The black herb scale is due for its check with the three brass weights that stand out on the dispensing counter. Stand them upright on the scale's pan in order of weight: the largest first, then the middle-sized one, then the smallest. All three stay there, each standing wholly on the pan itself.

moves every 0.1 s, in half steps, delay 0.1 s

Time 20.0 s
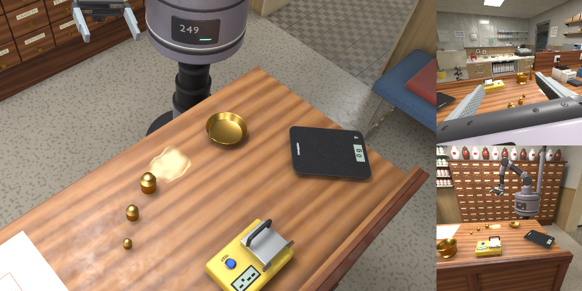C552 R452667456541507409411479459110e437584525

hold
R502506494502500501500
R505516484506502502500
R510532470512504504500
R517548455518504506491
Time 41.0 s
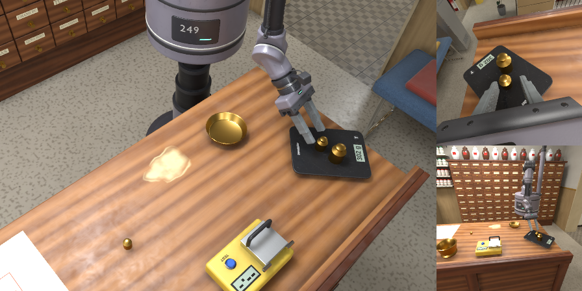C552 R586725439557570457440500420047e539601485

R410460479500508500500
R408470469500514500500
R406476461502516501500
R406482455502518501500
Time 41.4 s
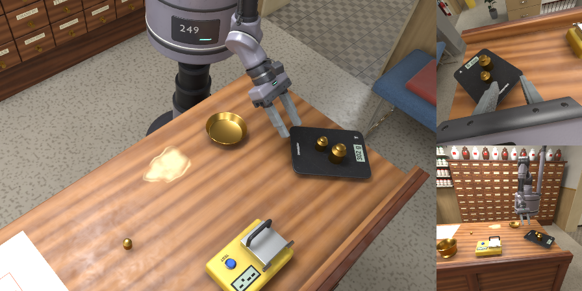C552 R566716434554569453434500425047e525592484

R407488451500520500500
R407490446500520500500
R407494444499520502500
R407496444499522502503
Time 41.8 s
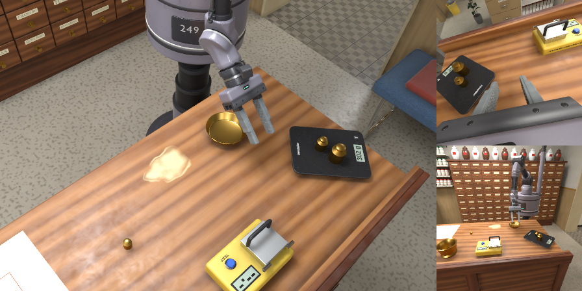C552 R545713423547569446424501435047e511589482

R408498442499524502500
R410502441499524502500
R411502439499524502500
R411504439499524502500
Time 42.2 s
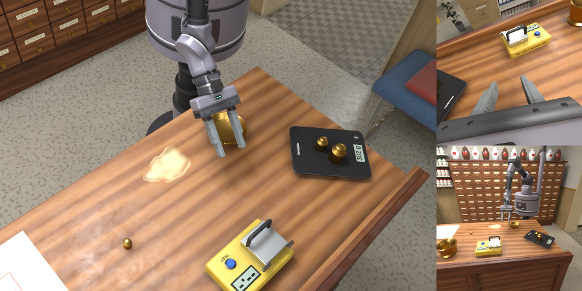C552 R525713410537569438414500448050e501591480

R412504440499524502500
R412506440500524500500
R412508437500524500500
R412508437499524502500
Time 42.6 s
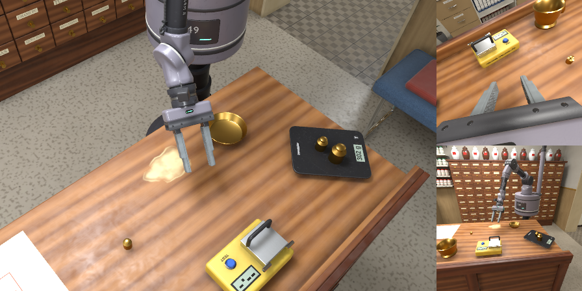C552 R505715397527569433407501464050e492595478

R412510437499522502500
R414512439499522502500
R415516437499520502500
R416520435499518502500
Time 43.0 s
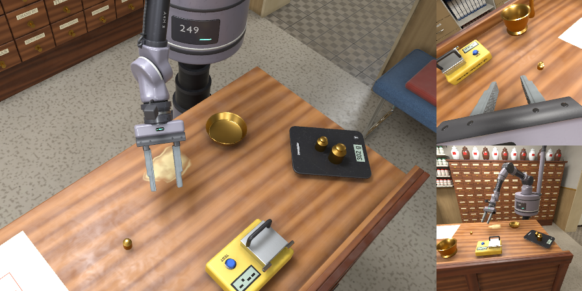C552 R486717383516569429402501479050e485603476

R423524436497518500500
R432530440497516500500
R449532448
R465532458499504502500
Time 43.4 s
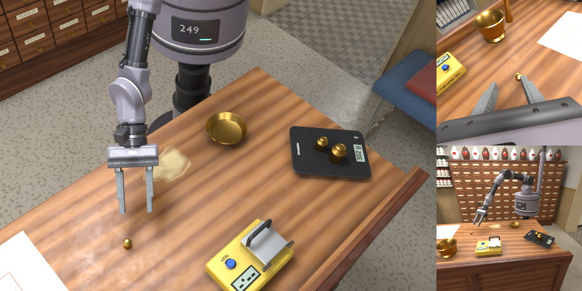C552 R471724370509569428401501489050e480617473

R479526471
R492520481
R497512490499502502500
hold
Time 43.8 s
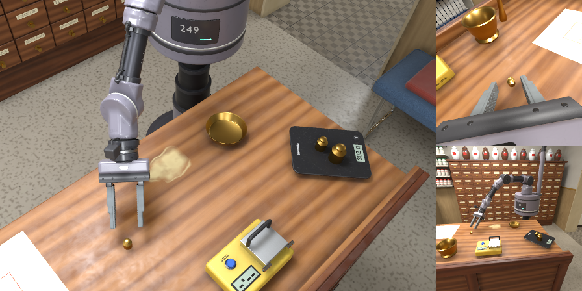C552 R467729365508569428400500490050e478628472

R500500497
hold
hold
R501506486
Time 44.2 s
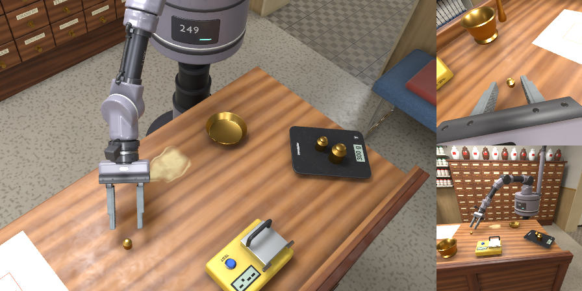C552 R467729365507569428400500491050e478629471

R503514470500500500495
R502528464
R503538467499500502491
R501534476
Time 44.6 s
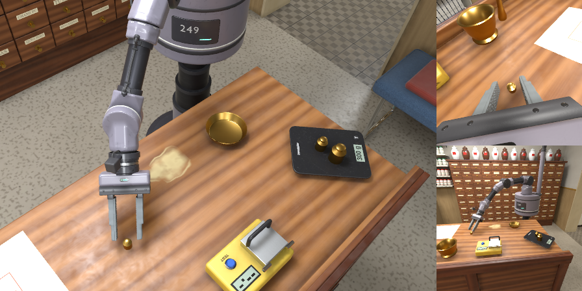C552 R468734359507569428400500490041e479638471

R498524486
R499514494
hold
hold
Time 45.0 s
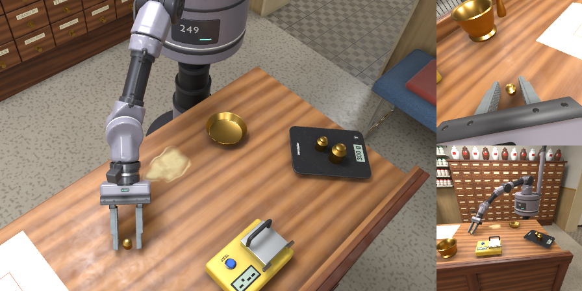C552 R468738357507569428400500490041e480650472

R498500499498500499469
hold
hold
hold
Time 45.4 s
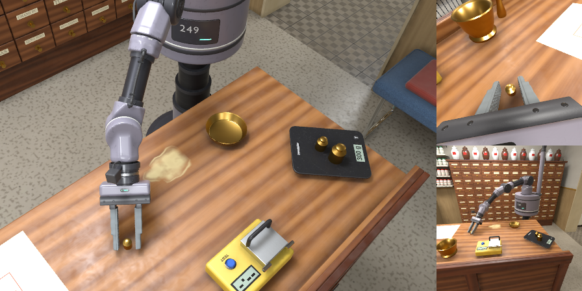C552 R468738356507568427400500490027e480650472

hold
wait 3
R500486500
R502470501
R508450506
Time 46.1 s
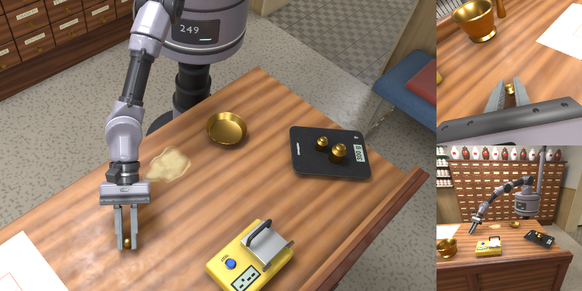C552 R468737356507568427400500490020e480649472

R514434511
R529422525503496500500
R546418535503492500500
R560424546503488500500
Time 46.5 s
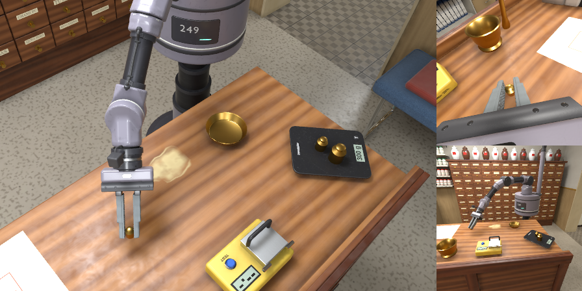C552 R471723358507568427401500490020e481629471

R573436553503484500500
R579450558503482500500
R584460562501482498500
R587468564501480498500
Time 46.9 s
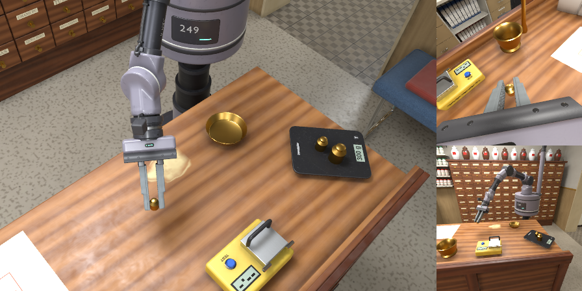C552 R486709369514568428402499480020e486606474

R590476564501478498500
R591484565501478498500
R591488565503478500500
R594490565503478500500
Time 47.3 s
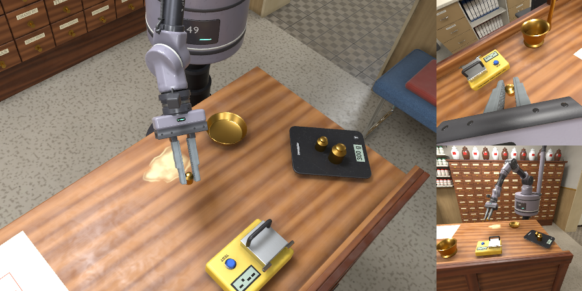C552 R505703383524568431406499466020e493593479

R594494565501478498500
R591498565501476498500
R590500567501476498500
R592502568501478498500
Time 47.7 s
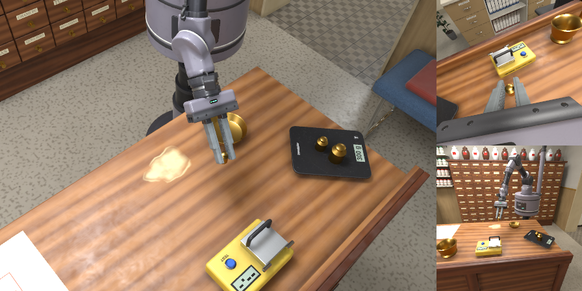C552 R525701397534568436412499452020e501586483

R593504566501478498500
R591506565501476498500
R590510567501478498500
R590512567500480497500
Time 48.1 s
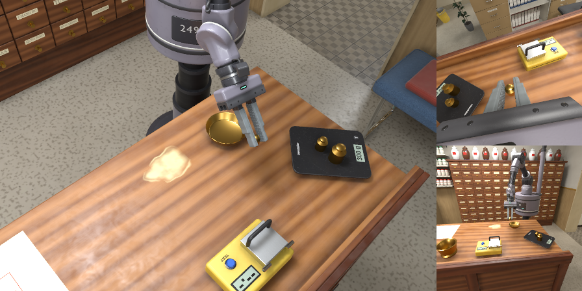C552 R545701412544569442421499439020e510583486

R591514565501478498500
R590520564501480498500
R587526564501482498500
R584536565501482498500
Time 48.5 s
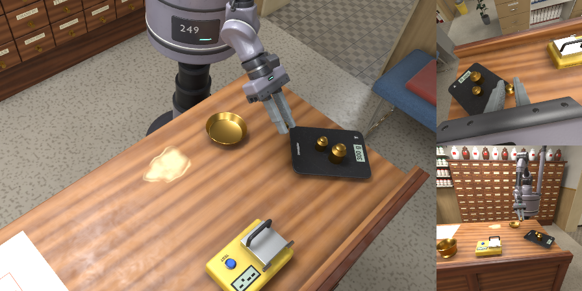C552 R564705426552569449431500428020e520584488

R579544561501484498500
R570556554500488500500
R560564544498492499500
R542564530
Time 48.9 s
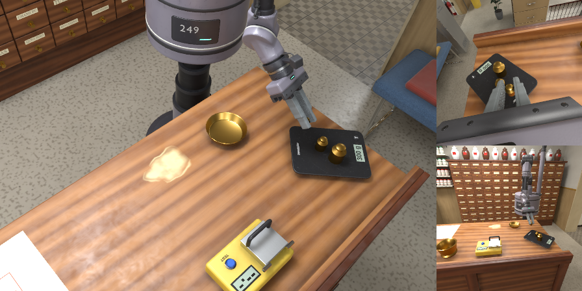C552 R581715439557569455439500421020e533591488

R521560519501498498500
R508544509
R505528504
R503514502
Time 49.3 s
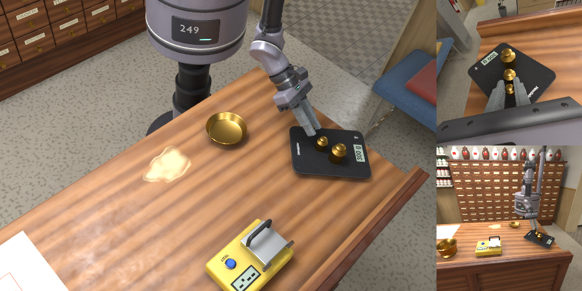C552 R587727443559568457440500420020e540602485

hold
hold
hold
R498510499
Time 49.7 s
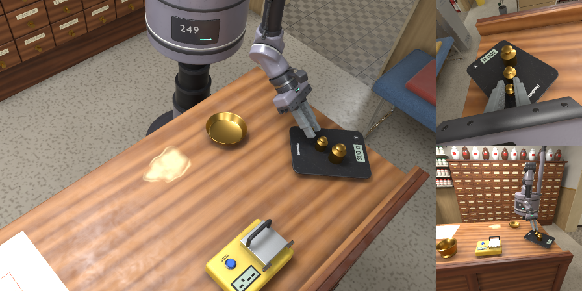C552 R588729444559568457440500420020e541604485

R498520499
R500520500
R500516500
R500510500
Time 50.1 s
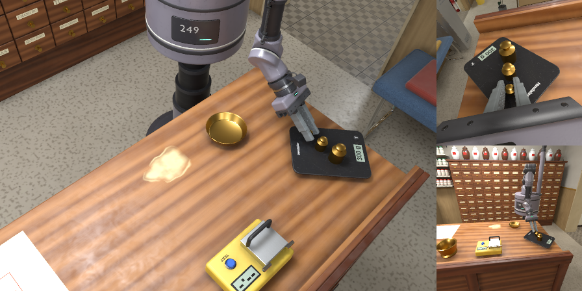C552 R588733443559568457440500420020e541607484

R499506502500500500517
hold
R500502500
hold
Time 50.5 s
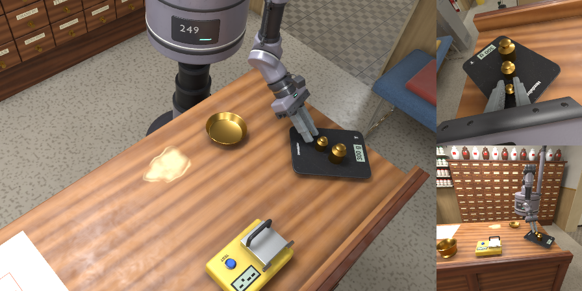C552 R587734443559568457440500420020e541608483

hold
hold
hold
hold
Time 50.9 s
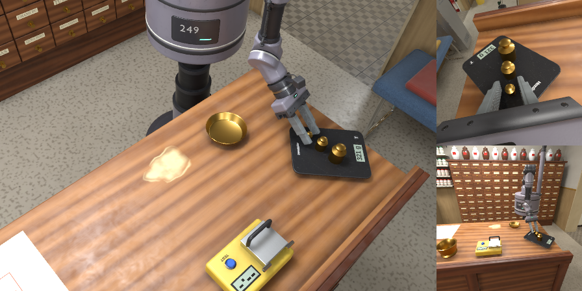C552 R588734443559568457440500420037e542609483

R494490505
R483476512
R473460519
R466444524500500500509
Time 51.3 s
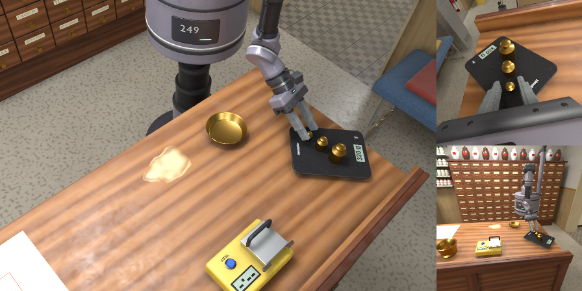C552 R585730445559568457440500420037e540606484

R462430526
R461422528500500500530
R465418526
R471420521500498500540
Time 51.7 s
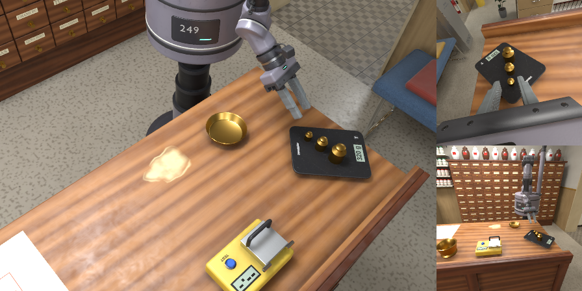C552 R576714452558568456440500420046e534590488

R481432515500498500522
R487444510
R491460505
R495476504
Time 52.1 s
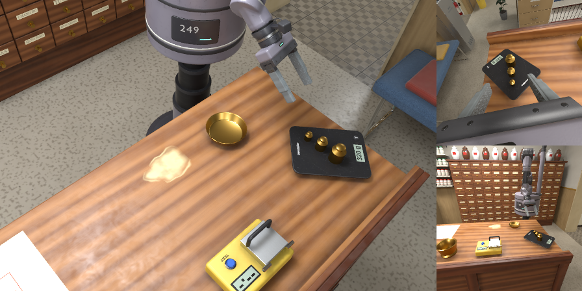C552 R572700455559568456441500420079e527576497

R500488500
hold
R500500500
hold
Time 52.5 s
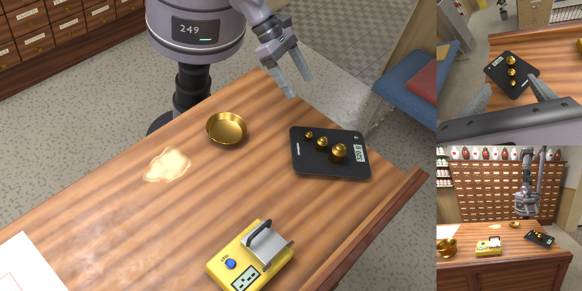C552 R572697455559568457441500419079e525573500

hold
hold
hold
hold
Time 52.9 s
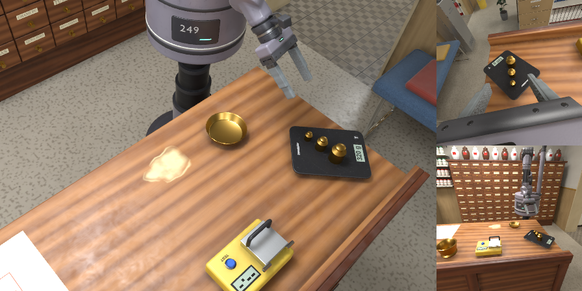C552 R572698455559568457441500419079e525573500

hold
hold
hold
hold
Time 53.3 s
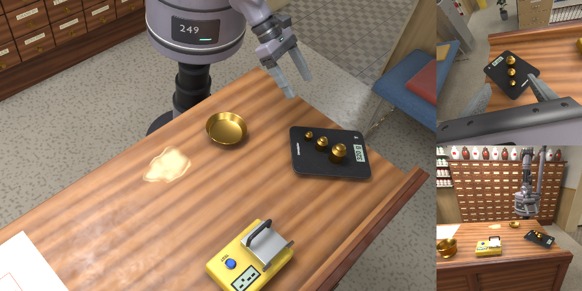C552 R572698455559568457441500419079e525573500

done
